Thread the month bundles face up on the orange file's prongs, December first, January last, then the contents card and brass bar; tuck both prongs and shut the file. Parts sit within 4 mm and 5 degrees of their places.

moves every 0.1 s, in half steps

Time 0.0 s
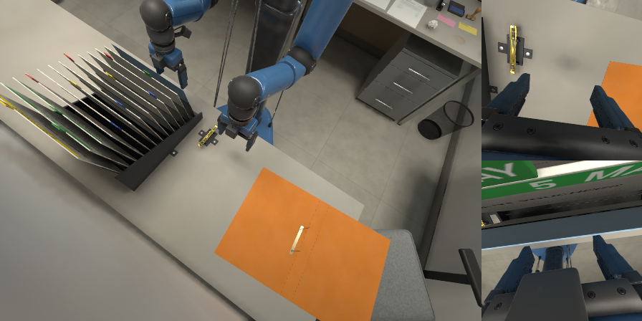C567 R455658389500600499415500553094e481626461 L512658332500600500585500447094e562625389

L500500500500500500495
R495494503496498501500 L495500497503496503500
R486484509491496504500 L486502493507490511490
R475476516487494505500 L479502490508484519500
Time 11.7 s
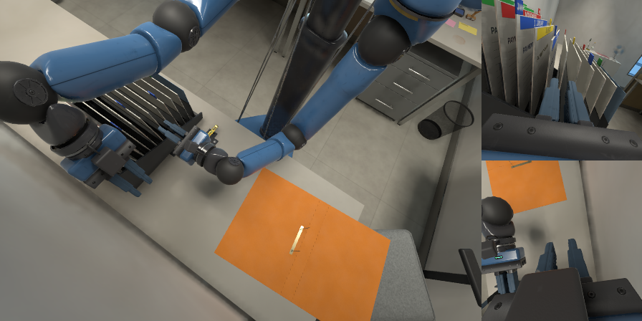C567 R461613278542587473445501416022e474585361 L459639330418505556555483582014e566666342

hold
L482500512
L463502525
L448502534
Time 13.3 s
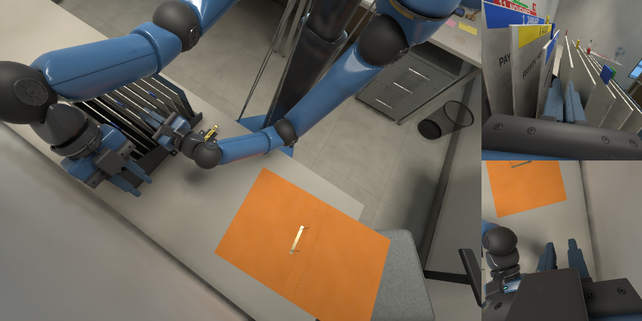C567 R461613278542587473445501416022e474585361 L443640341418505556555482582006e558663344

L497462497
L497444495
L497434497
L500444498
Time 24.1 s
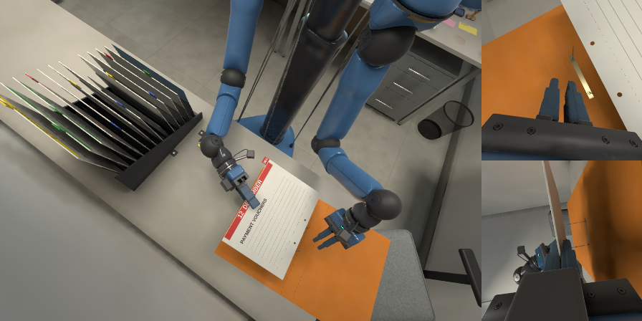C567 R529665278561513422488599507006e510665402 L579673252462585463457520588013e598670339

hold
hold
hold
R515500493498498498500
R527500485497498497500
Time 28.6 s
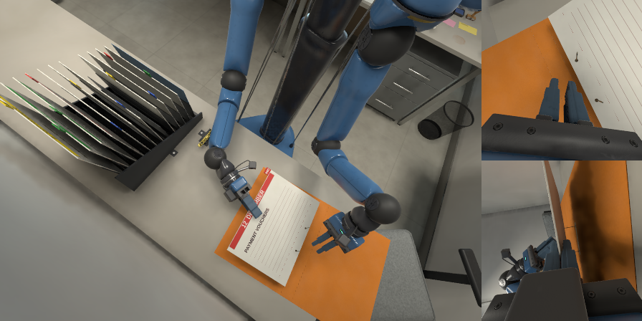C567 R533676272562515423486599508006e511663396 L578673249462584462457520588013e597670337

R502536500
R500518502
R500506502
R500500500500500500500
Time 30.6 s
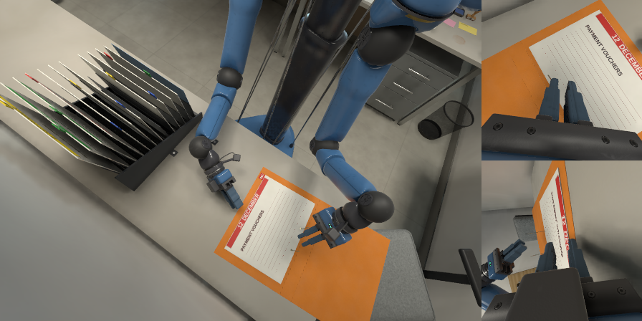C567 R516683282556539427461590519022e507665401 L563668255449581471465511593013e595669336

R449474520501484524500 L424478528506518519500
R458468512503482530500 L420476529506518519500
R464462504503482532500 L415474530507518521500
R469454499503480532500 L411470533509518521500
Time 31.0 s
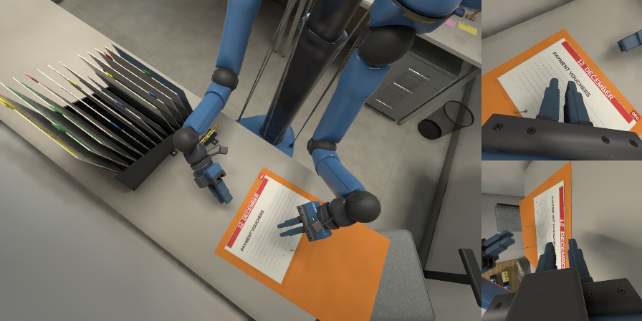C567 R506675284555553435440579514022e502662397 L545663262434573483477502597013e592669335

R472446494503480532500 L410470535509520521500
R473442490501480533500 L408470536509522522500
R475436487501480533500 L408470537510522524500
R474432483501478533500 L408466537509520522500
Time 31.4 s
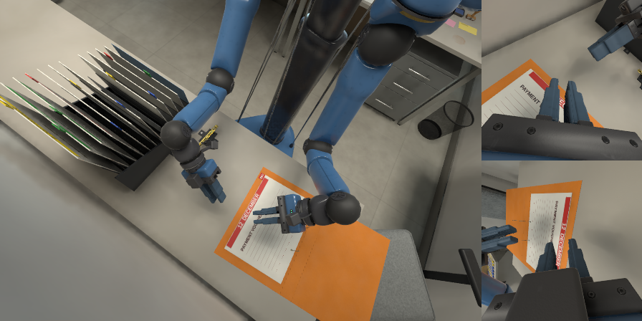C567 R500662282549567445421561505022e498654386 L525657271422562500493492599013e588668333

R467426483501478531500 L406466538509520522500
R461420482499478531500 L406466536509522522500
R455416482498476529500 L406466536510522524500
R449416483498476527500 L406466538508520525500
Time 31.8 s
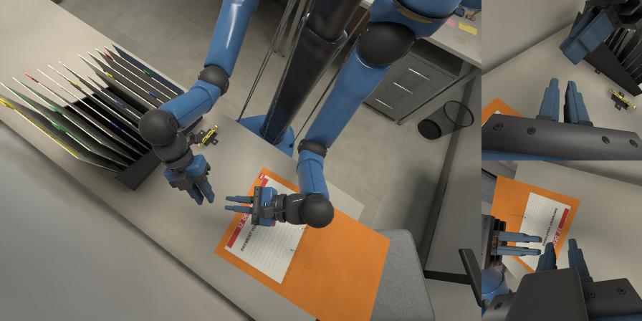C567 R491644278542577452410542489022e493639373 L504649279414548517511485598013e582666330

R440416487494474528500 L406468538507520523500
R433418493492474527500 L408466537509520522500
R425424497491472523500 L410468537509520522500
R422430499490470521500 L412468537507520521500
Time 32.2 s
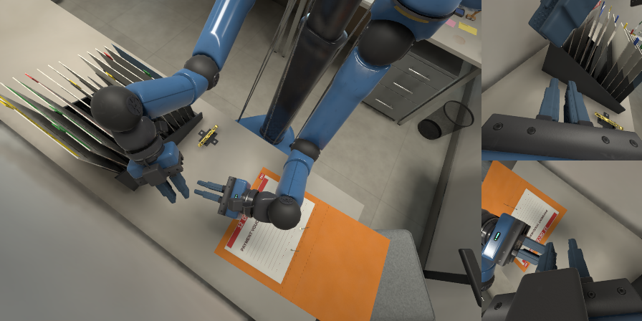C567 R476627277536582456408523468022e485623365 L484642288411531534529481594013e574663328

R419436504488470519500 L413470534506518519500
R420442508486470520500 L415472534508518519500
R421448512486470518500 L420474535508516519500
R423454512485470516500 L424474534506514519500
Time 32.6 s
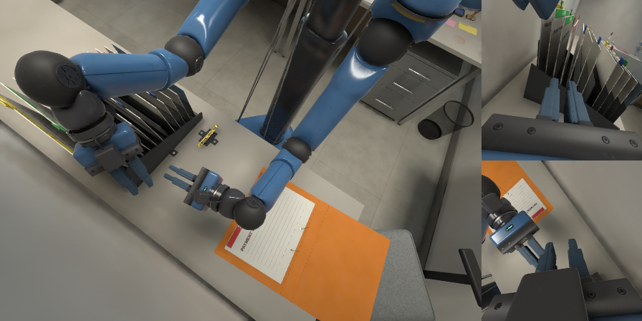C567 R458615279535583456416507446022e474608364 L466636296413517547544481588013e564658325

R427460513485468516500 L428476533506514515500
R431464514485468516500 L429480533505512513500
R438468514485470514500 L435486531505510511500
R444474515487472513500 L443490529502508508500
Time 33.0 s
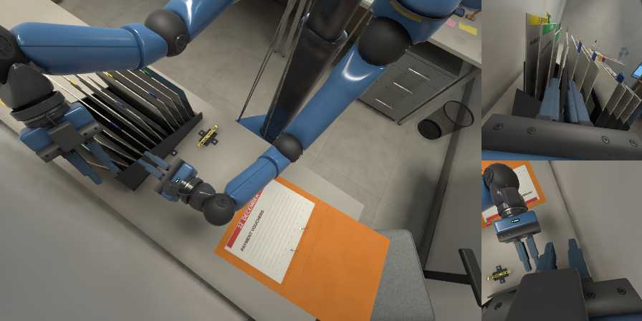C567 R443608283536582456432491427022e466595367 L451632303417507556554482582013e555653324

R456480512488476511500 L451494528501504504500
R467484508490480509500 L461500525500500502500
R482490504 L477500518
R494496501498498502500
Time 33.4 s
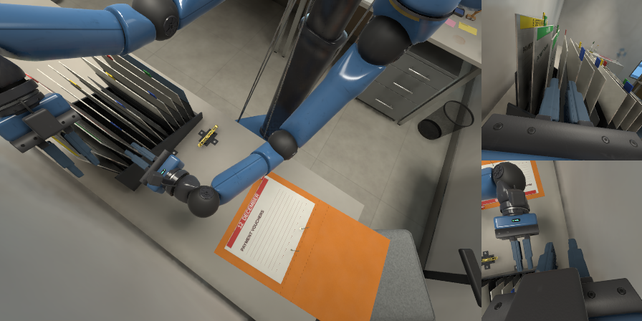C567 R437605284538581456441484421022e462586369 L443632308418505556555483582013e550651325

R502500500
hold
hold
L500500500
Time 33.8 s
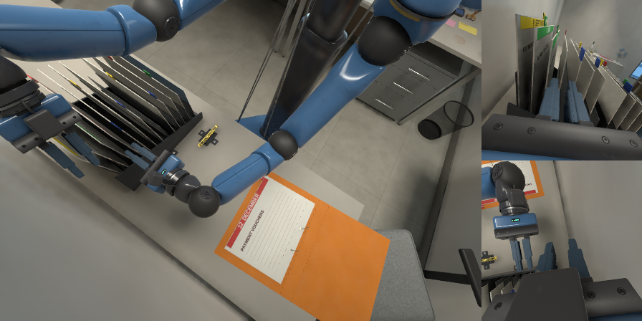C567 R437605284537582456441483421022e462586369 L444632308418505556555483582013e550651325

L491500506
L475500516
L457502528
L443502538
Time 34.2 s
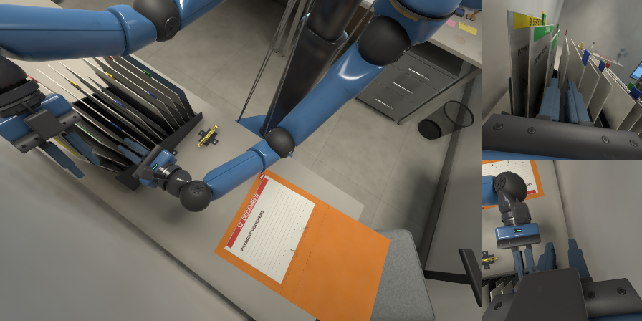C567 R437605284537582456441483421022e462586369 L437633312418505556555483582013e547649326

L443502538
L452502532
L470502521
L490500509
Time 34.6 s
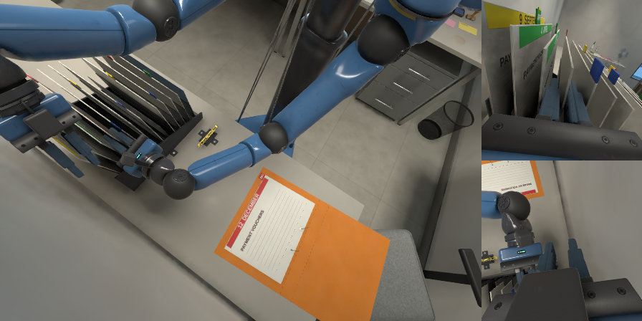C567 R437605284537582456441483421022e462586369 L428633318418505557555483582013e541646329

hold
L502498500500500500487
hold
hold
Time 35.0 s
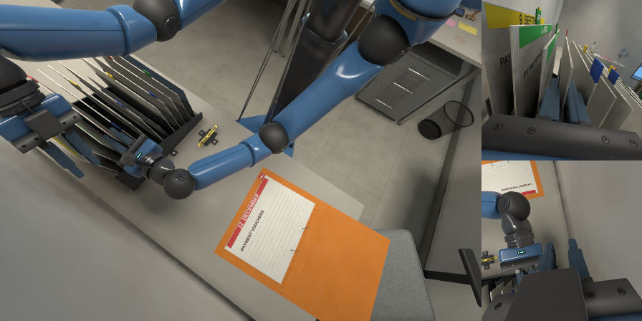C567 R437605284537582456441483421022e462586369 L428633318418505556555483582013e541646329

hold
hold
hold
L500496500
L498482498
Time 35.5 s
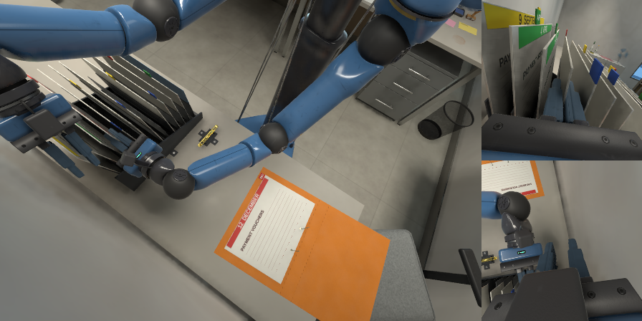C567 R437605284537582456441484421022e462586369 L428633318418506557555482582006e541646329

L497460497
L497438495
L499428494
L499440496
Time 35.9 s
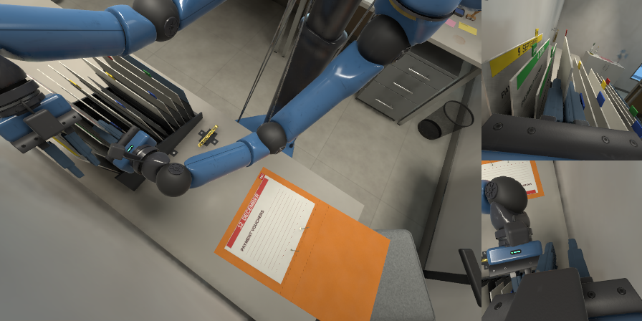C567 R437605284537582456441484421022e462586369 L427620317418506556555483582006e539642327

L500462498
L500484500
L500494500
hold
hold
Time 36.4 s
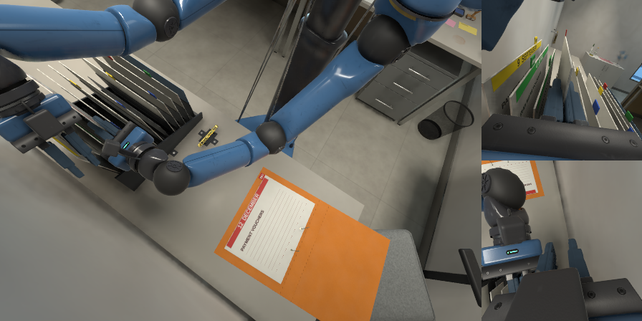C567 R437605284537582456441484421022e462586369 L427617317418506556555483582006e538641326

L526498486
L552498468
L575498452
L588498445
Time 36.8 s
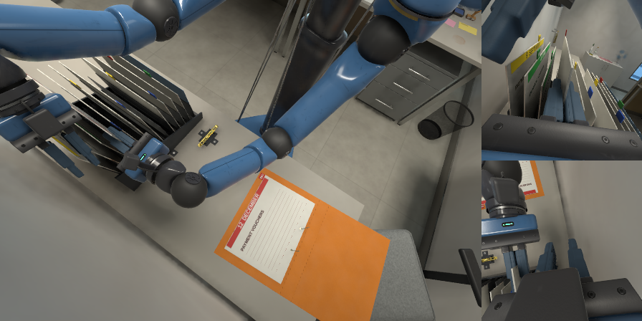C567 R437605284537581456441484421022e462586369 L439617309418506556555483582006e543644323

L591498442
L592500444
L592498444
L591498442502500502500
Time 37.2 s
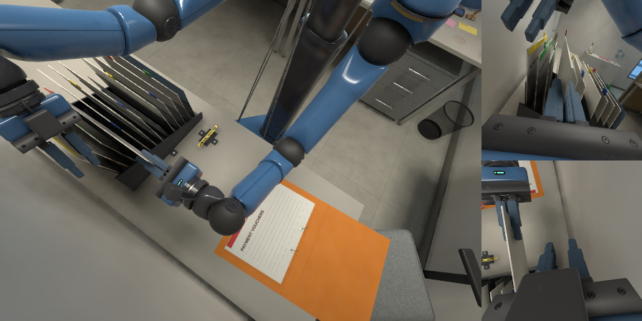C567 R437605284537582456441484421022e462586369 L459617296418506556555483582006e553648318

L591498442
R504500499 L593498442500500502500
R516500496502498500500 L593498442
R527500492506498499500 L591498442
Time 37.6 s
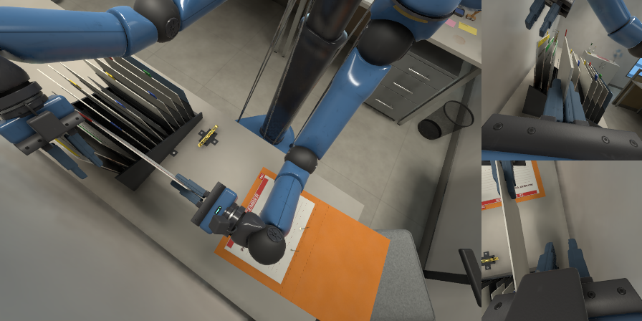C567 R439605283538582457442485420022e462586368 L479617282417505556555483582006e563649312

R539504489510498498500 L591498440
R550508486512496497500 L587504441500500500500
R556514485512496497500 L562530449493500497500
R558520487512496499500 L533556456485500495500
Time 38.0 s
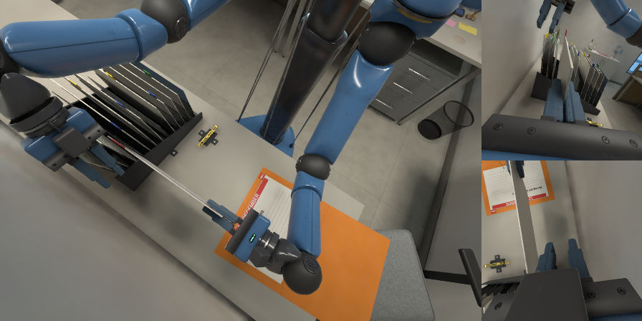C567 R450608280540584465444493418022e467583365 L495621270418509556555485582006e571647306

R559532490514496497500 L503570460480500494500
R558540493514496497500 L484570465481500496500
R550552495510496498500 L473552473484498500500
R542554496508496498500 L473530482488498503500
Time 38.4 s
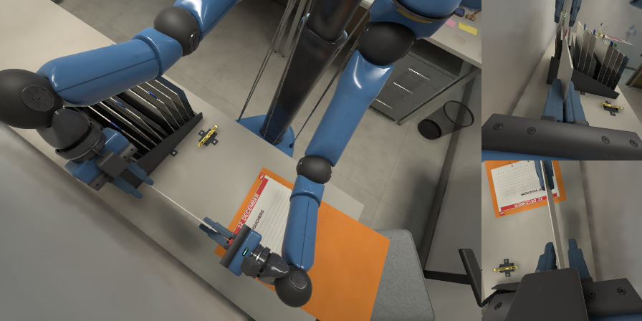C567 R462618278543586474446501416022e474588361 L491634263418518554554495584006e570644303

R526534498 L484512491492498502500
R508510500
hold
hold
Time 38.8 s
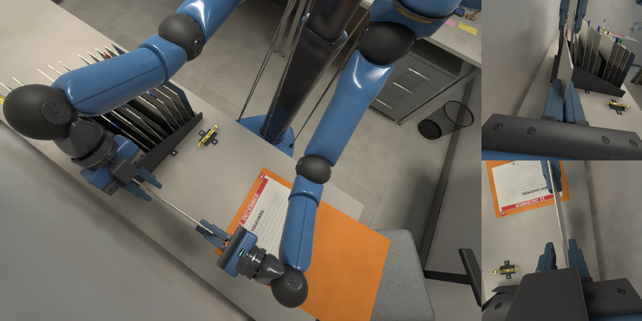C567 R464621278543587475447502415022e475591360 L490635262417519553553498585006e569643302

L500498500
hold
R504506499
R511522495500500502500
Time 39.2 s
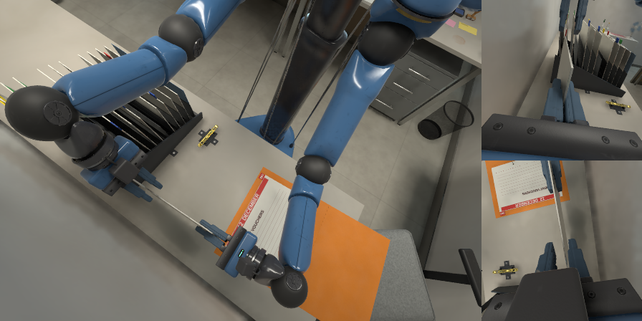C567 R465622277543587475447502415022e475592360 L490635262417519553553498585006e569643302

R521540491
R527552485
R527552485
R520540489
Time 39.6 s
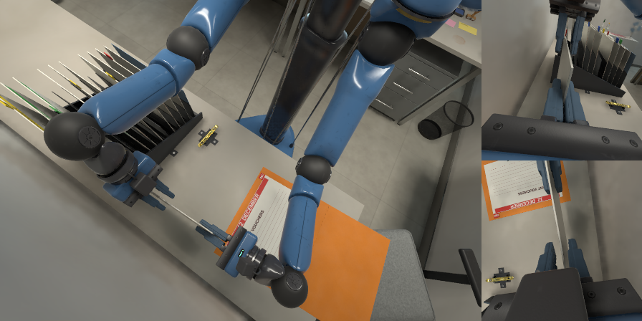C567 R470633274543587476447502415022e479598359 L490635262417519553553498585006e569643302

R513524495
hold
hold
hold
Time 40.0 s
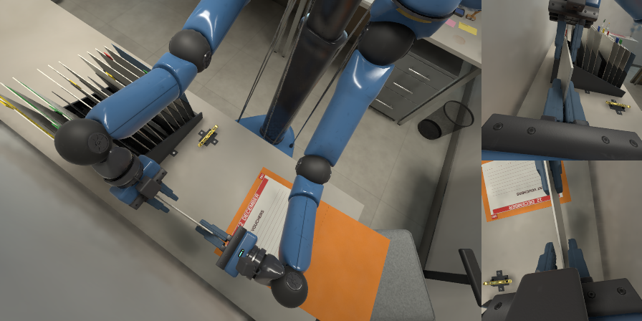C567 R471635274543587475447502415022e480600359 L490635262417519553553498585006e569643302

R500498500500500500478
hold
hold
hold
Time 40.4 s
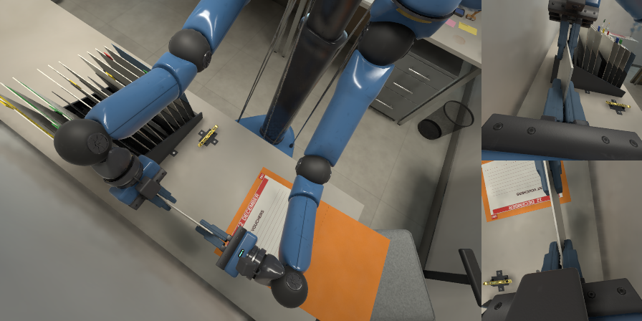C567 R471635274543587475447502415006e480599359 L490635262417519553553498584006e569643302

hold
hold
R500500502 L500498500500500500514
hold
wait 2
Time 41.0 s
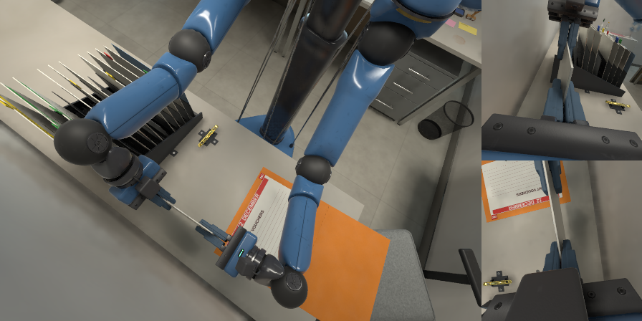C567 R471635274543587475446502416006e480600359 L490635262417519553554498584006e569643302

hold
hold
hold
hold
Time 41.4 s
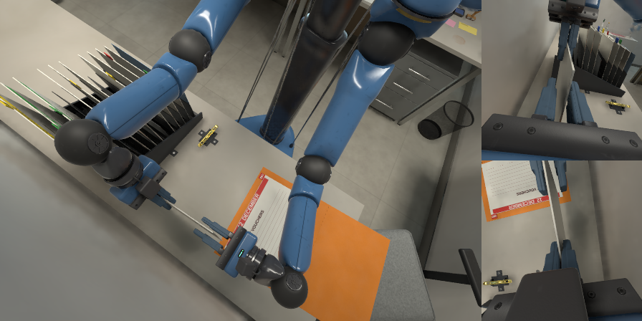C567 R471635274543587475447502415006e480600359 L490635262417519553553498584020e569643302

R500496500 L511498495
R500494500 L527494485
R500490502 L547488473
R498482502 L565484462
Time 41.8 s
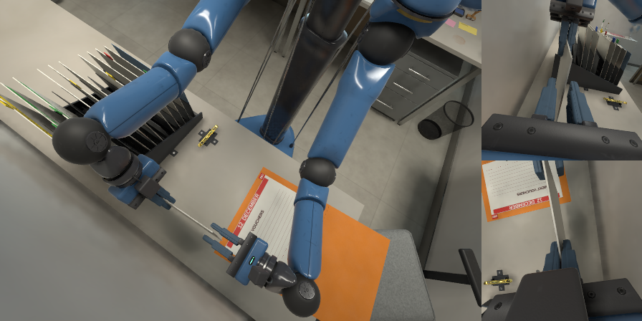C567 R471634274543587475447502415006e480599359 L497634257417519553553498585020e571642300

R505480503502504498500 L571488459500498498500
R516486507505510493500 L566496466499494496500
R528496508509518486500 L559504478498490492500
R537504510512524483500 L552510486497488488500
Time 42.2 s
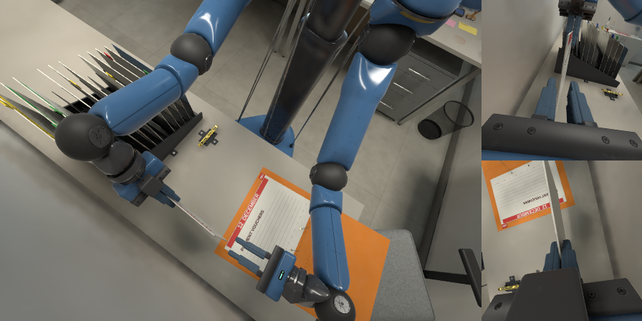C567 R475632275547585475439510422006e480602360 L511633250415523548548496587020e578641297

R546506512512526481500 L548516493497486486497
R550512513512526479500 L546520496495484487500
R554516510511528477500 L545526500494482485500
R556518512513528476500 L542528503496482482500
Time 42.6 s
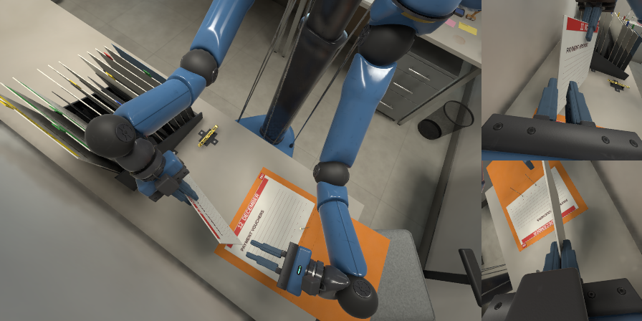C567 R486635277554579471427528438006e484615362 L521639249413534536536495593017e584646301

R556518512513526476500 L540528503496480482496
R556520510511526475500 L540530505494480483500
R553522508510526473500 L541532507494480483500
R551522509510526473500 L541532507494480483500
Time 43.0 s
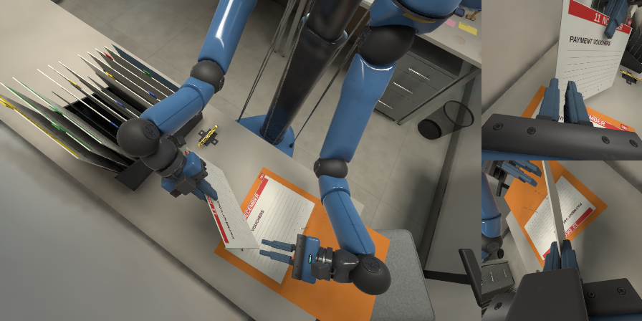C567 R498640279562570466423547456006e489628367 L530645250414547520521495598013e589653308

R547522508508524473500 L542534505494478483500
R543524507508524473500 L544534504494478483500
R539524508508524472500 L545532506494480483500
R537522508506524472500 L545532506496480482500
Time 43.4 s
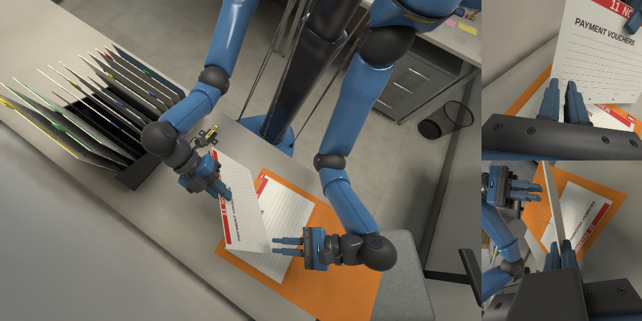C567 R508645280569559457428565474006e493640374 L540653251419558504504499600013e592659316

R534522506506524472500 L546532506496478482500
R532522505505524470500 L548532505494478483500
R528522504503524470500 L552530502494480483500
R526522504503524470500 L552528502494480483500
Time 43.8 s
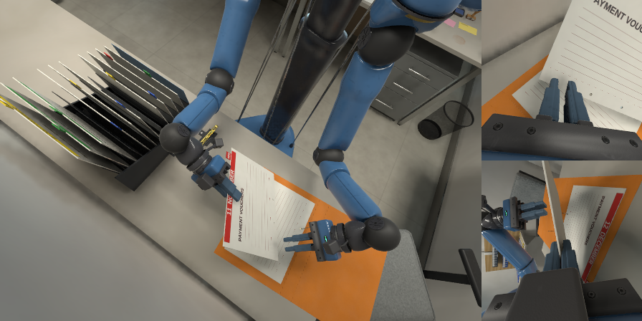C567 R514650281571545445441580488006e498651383 L551660251428568489487503599013e595664324

R525522502505524470500 L552528504496480482500
R525520500506524472500 L554528504496480482500
R524520499504524472500 L554526502496480482500
R524520497503522470500 L553524500496480481500
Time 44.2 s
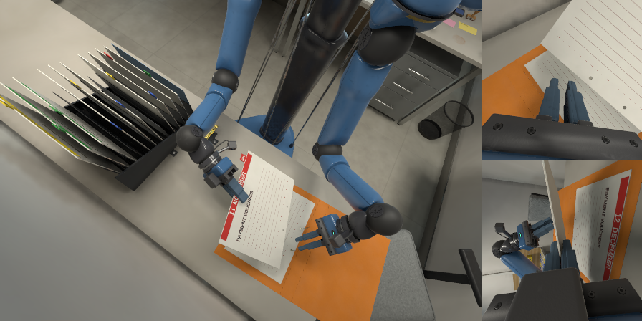C567 R520655281568531433459591501006e503659392 L563666252440576476473509596013e597667330

R521520493503522470500 L551522499496482481500
R521522491503522470500 L549522497496482482500
R520522489504518472500 L544520496496482484500
R520522487503516477500 L542518495499484486500
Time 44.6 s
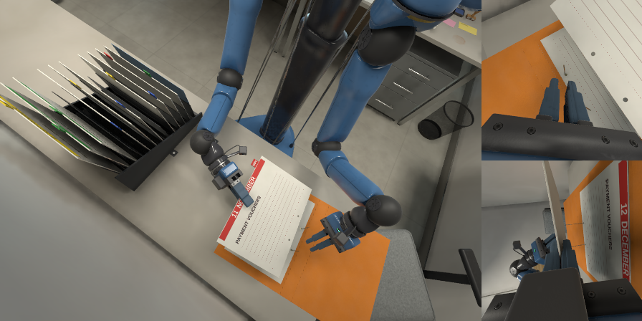C567 R524660278562519424480598508006e507663398 L573671251454582466462516591013e597669335

R521522485500510482500 L535514492499488488500
R524524486497504488500 L527510492498490490500
R518520490496502493500 L517506494498494492500
R507510496
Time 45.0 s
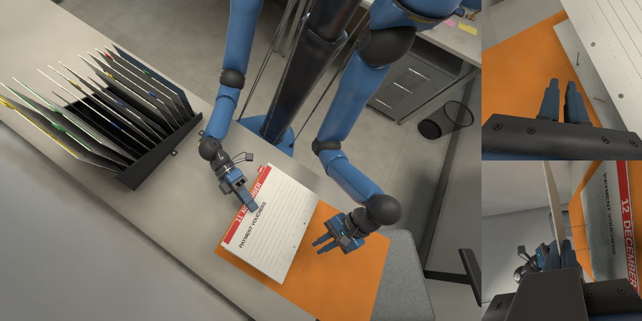C567 R528665275561513421488599507006e509664399 L578673249462584463458520588013e597669336

hold
R500498502
hold
R507498496 L500500500
R518498490500498498500
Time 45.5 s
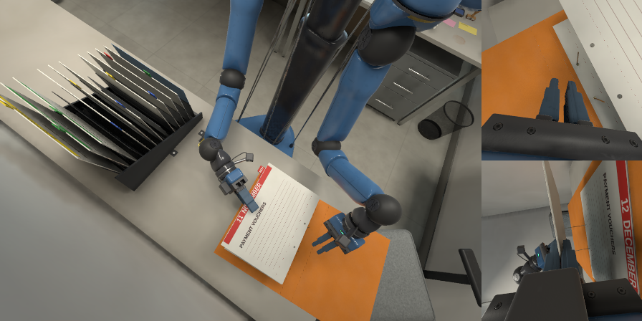C567 R529665275561513421488599507006e510664399 L578673249462584463458520588013e597669336

R522500487
R518500488
R511504493
R504508499
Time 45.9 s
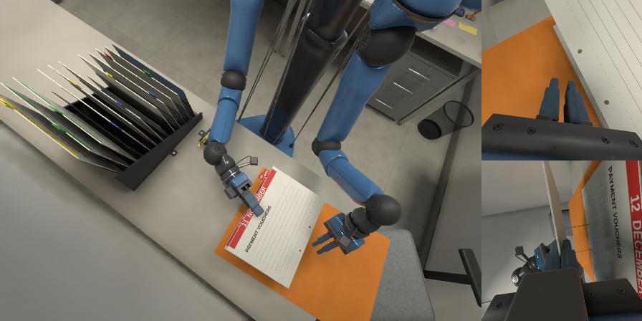C567 R533665272561512422488599507006e511663397 L578673249462584463458520588013e597669336

R500516502
R500526502
R500538500500500502500
R502550500503500505500
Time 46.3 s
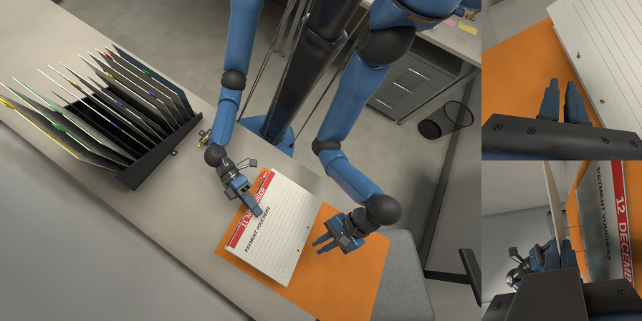C567 R533671273561513422488599507006e511663397 L578673249462584463458520588013e597669336

R502550500503500505500
R500542500503500503500
R500526500
R500510500
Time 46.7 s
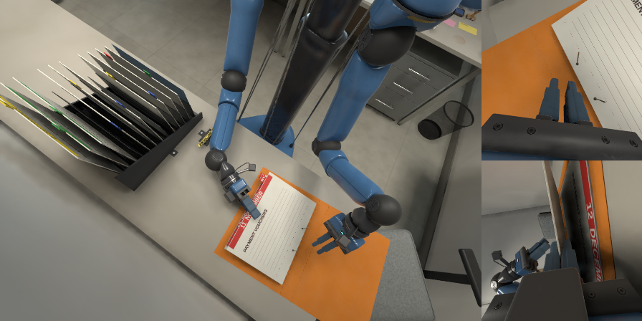C567 R533681272561517422485598509006e511663396 L578673249462584463458520588013e597669336

hold
R500498502
hold
R500500502500500500516
R500498500
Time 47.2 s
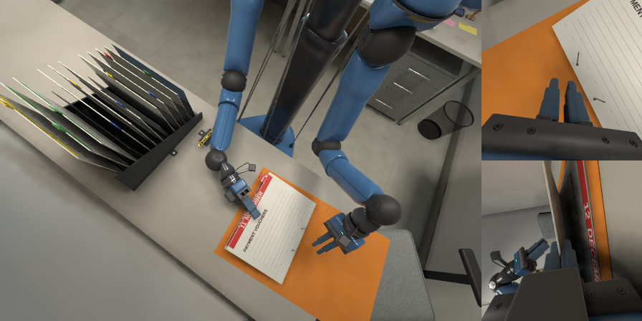C567 R533681272561517422484598509009e511663396 L578673249462584463458520588013e597669336

R500498500
hold
hold
hold
R500504500504500507500
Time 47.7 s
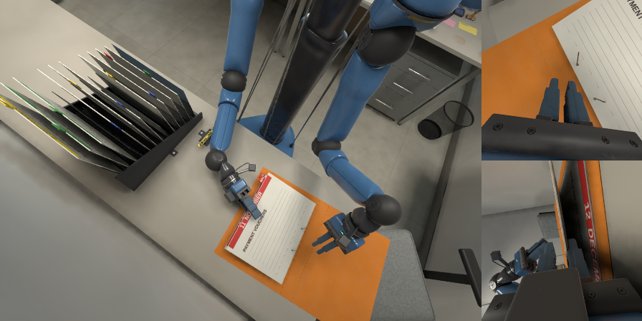C567 R533681272561517422485598509022e511663396 L578673249462584463458520588013e597669336

R498512502511500520500
R491512506514500526500
R482508510514500524500
R458502522510500518500 L491498506500500502500
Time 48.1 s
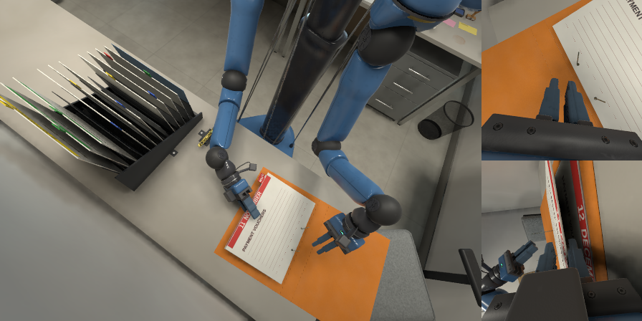C567 R531683273557533425469593518022e511663397 L578673249462584463458520588013e597669336

R427500539 L475494518501504506500
R418496545501496504500 L460490530502508510500
R430488536497492507500 L447486537503512514500
R450480522495488513500 L438484543504514518500
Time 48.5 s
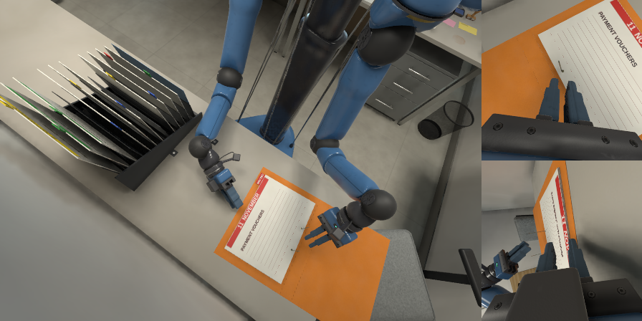C567 R516682282556538427463591518022e506665401 L570671255454582466461516591013e596670339

R465478510494482518500 L434484550506516519500
R476472501495478522500 L429484557507518521500
R483468496493476524500 L424484563509520522500
R486462491494476526500 L421480565509520522500
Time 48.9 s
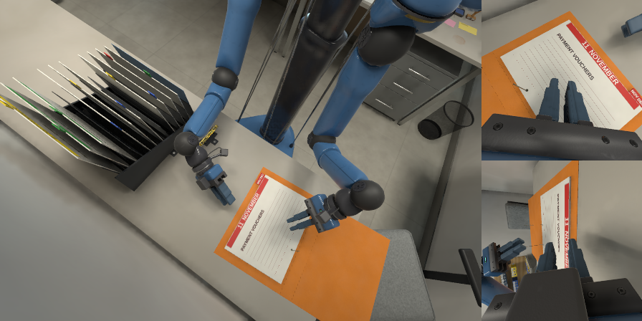C567 R509676283561544434447584507022e502661396 L555668267438576478472505596013e595672344

R489458488494476526500 L421478567509522522500
R492454483494474526500 L420478572509522522500
R494452483494474528500 L420478572509522522500
R492448481494474528500 L420476574509524522500
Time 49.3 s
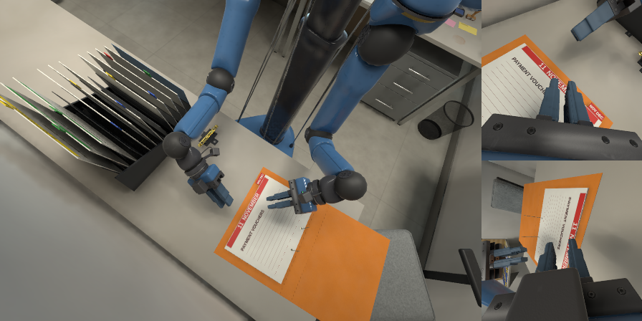C567 R507667280562554444430571492022e498653386 L537663283425565494488495599013e593673349

R487446480494474526500 L420476574510524524500
R483442481494474526500 L422476573510522524500
R478440483494474528500 L422474573509522522500
R470440486494474526500 L422474573509522522500
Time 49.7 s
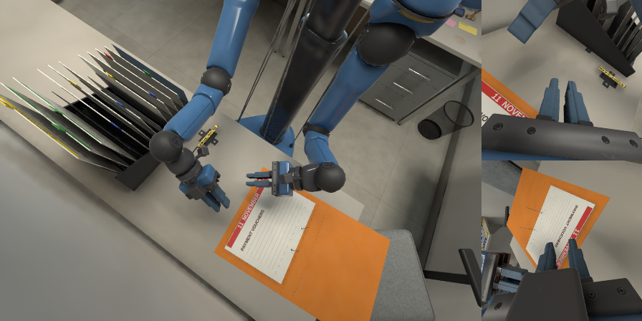C567 R503654276560565453421555474022e494641374 L520658300415552512507487599013e592673354

R462440488493472524500 L424474571512522524500
R453438492493472524500 L425474568512522524500
R446438496491472525500 L425476568509522522500
R438440500491472525500 L427476568507522523500
